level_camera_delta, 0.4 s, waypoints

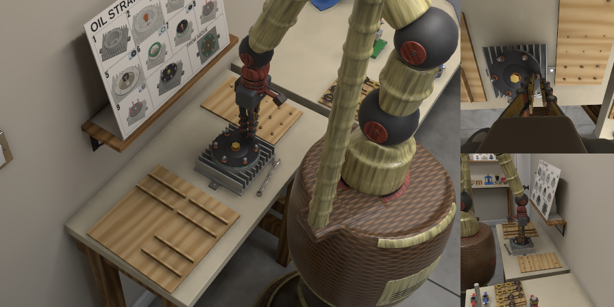R 89 1236 1120, 0 100 0, 56 0 83, 13. Camera 1329, 2 77 64, 100 -3 0

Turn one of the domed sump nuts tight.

R480500517500500501500
